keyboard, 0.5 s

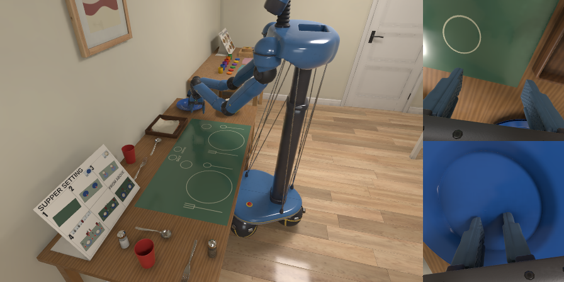R -178 931 1917, -25 97 6, 94 26 -24, 27. L -105 846 1635, 2 99 14, -99 0 17, 78. Base. Camera 1719, 0 56 83, 100 1 0

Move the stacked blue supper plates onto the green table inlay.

R> d10 f6 s13
